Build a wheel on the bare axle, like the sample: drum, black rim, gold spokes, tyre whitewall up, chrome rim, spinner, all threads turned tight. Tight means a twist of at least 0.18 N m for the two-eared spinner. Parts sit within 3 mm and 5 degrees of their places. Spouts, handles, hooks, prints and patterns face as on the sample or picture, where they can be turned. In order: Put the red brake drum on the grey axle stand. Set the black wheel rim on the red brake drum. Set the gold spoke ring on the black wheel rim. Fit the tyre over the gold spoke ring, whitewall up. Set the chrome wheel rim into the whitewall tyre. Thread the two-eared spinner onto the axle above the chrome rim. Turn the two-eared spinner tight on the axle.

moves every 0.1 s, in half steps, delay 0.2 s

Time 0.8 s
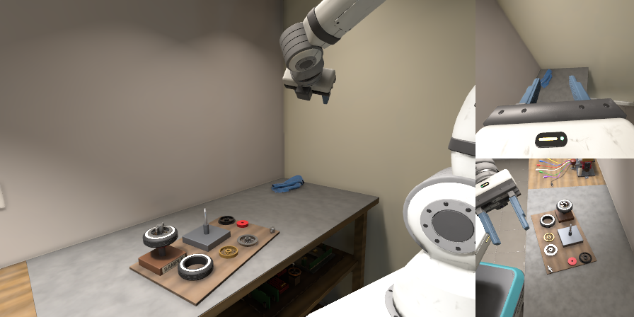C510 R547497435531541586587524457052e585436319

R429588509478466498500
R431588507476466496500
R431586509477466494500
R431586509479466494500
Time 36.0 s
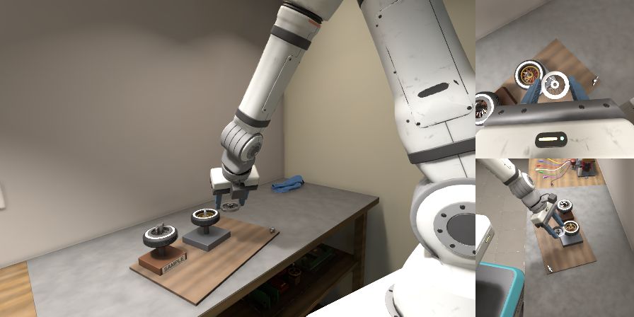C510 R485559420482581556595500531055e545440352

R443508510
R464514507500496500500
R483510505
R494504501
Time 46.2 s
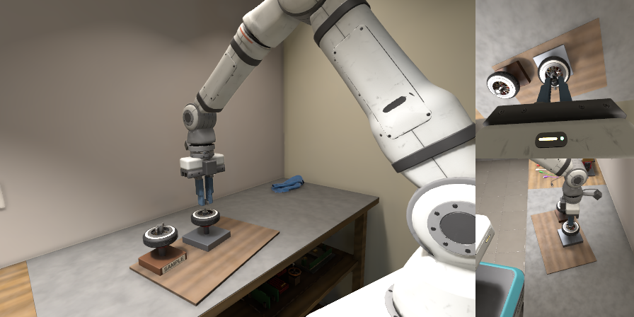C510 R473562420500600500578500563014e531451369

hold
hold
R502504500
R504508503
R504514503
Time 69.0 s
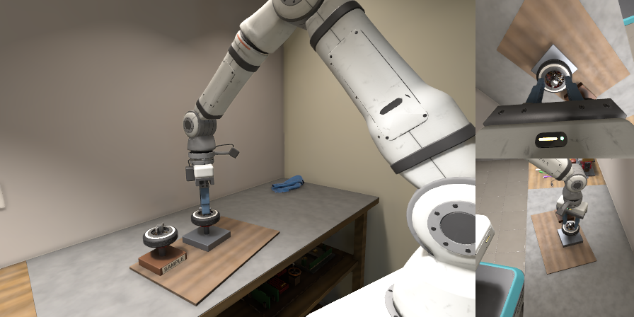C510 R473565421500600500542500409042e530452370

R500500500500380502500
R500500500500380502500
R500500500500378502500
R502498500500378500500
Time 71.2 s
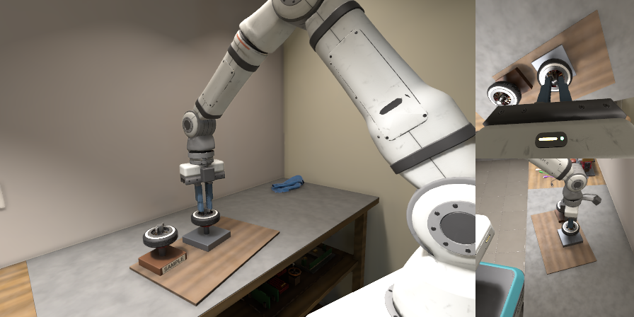C510 R473565421500600500594500533014e530452370

R502510498498582498500
R502512498498582498500
R502512498498582498500
R502512498498584498500
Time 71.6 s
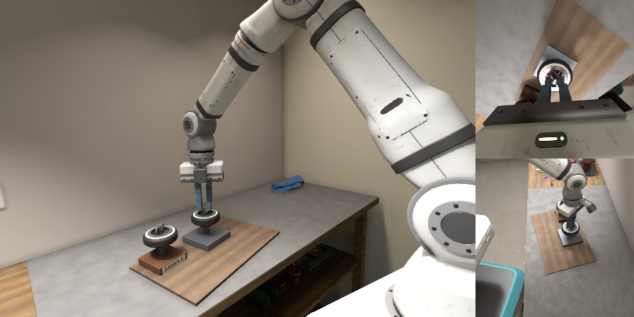C510 R473565421499600500599501484014e530452370

R502512498498584498500
R502512498498582498500
R502512498498582498500
R502512498498582498500
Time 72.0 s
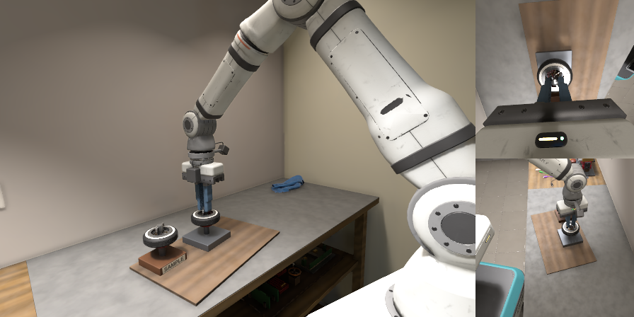C510 R473565421499600500569501428014e530452370

R504512499498584498500
R504512499498582498500
R504512499498582498500
R504512499498582498500
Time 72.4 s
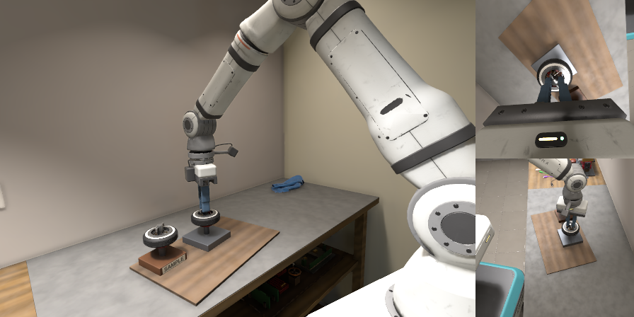C510 R473565421499600500519501402014e530452370

R504512499498584498500
R504510499498584498500
R504510499498582498500
R503510496498582498500
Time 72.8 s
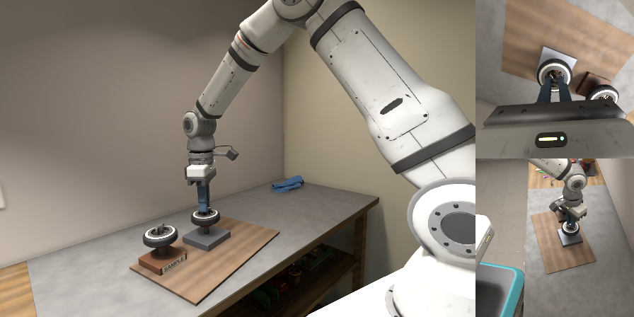C510 R473565421499600500462500407014e530452370

R503510496498582498500
R503510496498584498500
R503510496498584498500
R503510496498582500500
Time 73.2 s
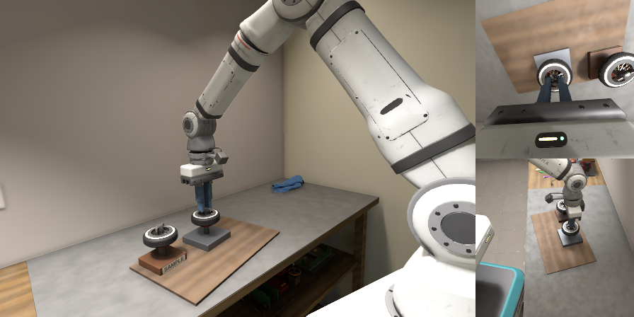C510 R473565421500600501423500437014e530452370

R503510496498582500500
R503510496498582500500
R503510496498584500500
R503510496498584500500
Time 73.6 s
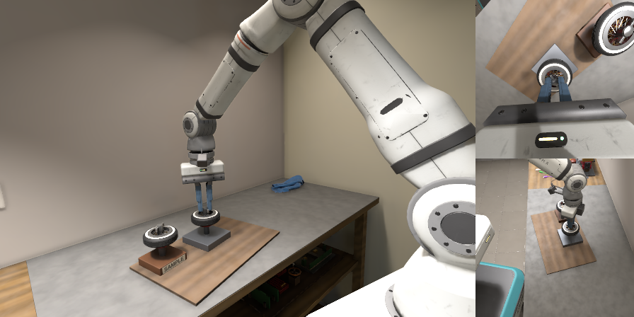C510 R473565421499600501400500496014e530452370

R503510496498582498500
R503510496498582498500
R503510496498582500500
R501510496498584500500
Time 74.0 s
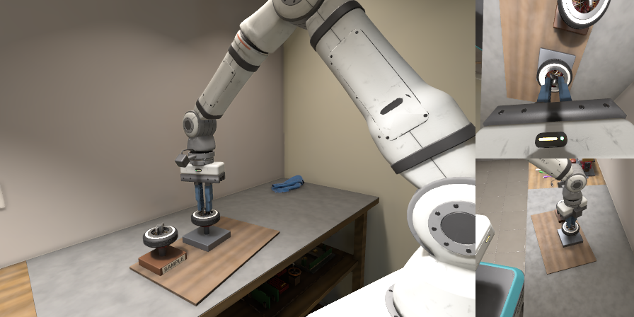C510 R473565421500600501410499545014e530452370

R501510496498584500500
R501510496498584498500
R501510496498582498500
R500500500500478500500
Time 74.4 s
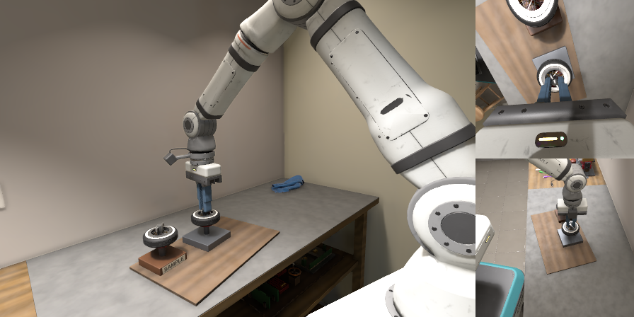C510 R473565421500600501448499586014e530452370

hold
hold
hold
hold
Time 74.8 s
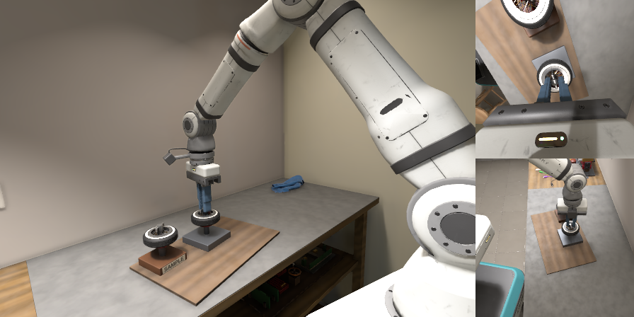C510 R473565421500600501441499581014e530452370

R500500500500498500540
R500500500500498500540
R500500500500498500540
R500500500500498500537
hold
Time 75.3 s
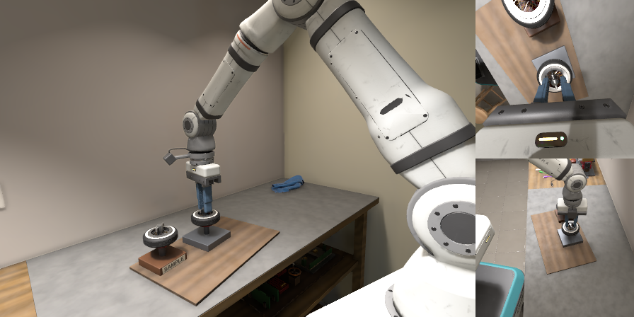C510 R473565421500600501440499580037e530452370

hold
hold
hold
hold
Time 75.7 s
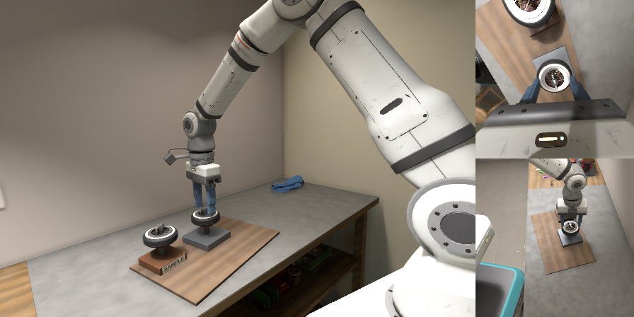C510 R473565421500600501440499580060e530452370

hold
R500494500
R500480500
R503462496
R510440492
R515426486
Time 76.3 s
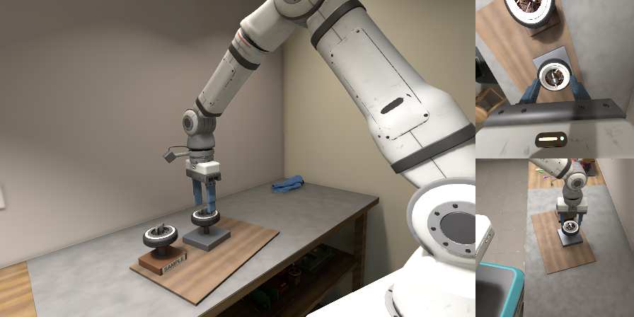C510 R474560420500600501440499580060e532451369

R519422483
R522434482
R519450483
R514468488
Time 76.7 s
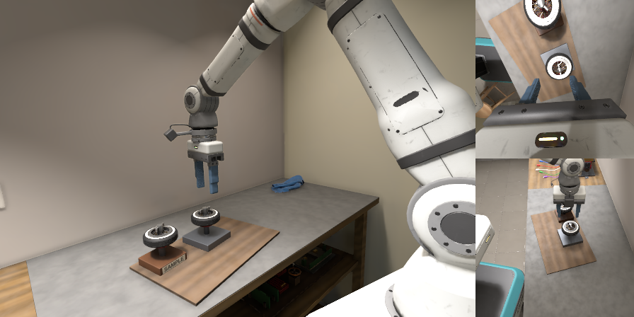C510 R478546417500600501440499580060e539445362

R507486495
hold
R500500500
hold
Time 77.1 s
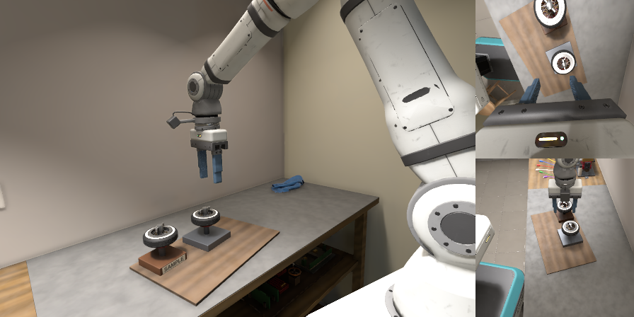C510 R479543416500600501440499580060e542443360

hold
hold
hold
hold
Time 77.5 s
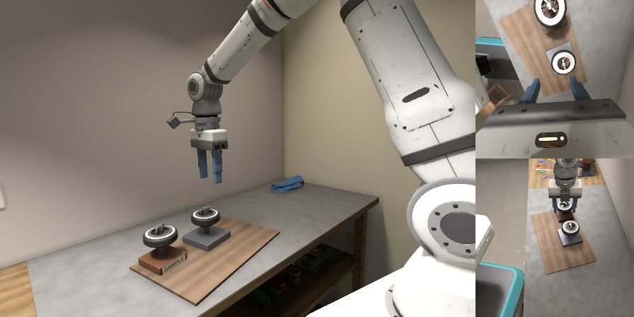C510 R479543416500600501440499580060e542443360

hold
hold
hold
hold
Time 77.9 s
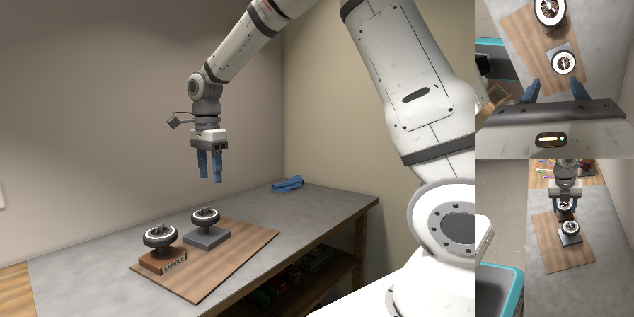C510 R479543416500600501440499580060e542443360

done
